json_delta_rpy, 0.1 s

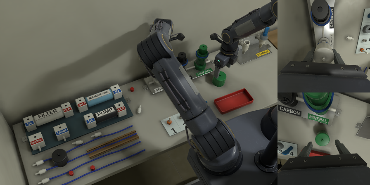R 438 -122 83, 0 0 -100, 35 -94 0, 80. L 549 139 124, 0 0 -100, -99 15 0, 58. Base. Camera -337 638 1281, 55 -24 -80, -41 -91 0

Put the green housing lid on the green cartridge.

{"left": {"position": {"x": -0.5, "y": 0.1, "z": -0.2}, "rotation": {"roll": 0.0, "pitch": 0.0, "yaw": 9.5}, "grip": 0.63}}
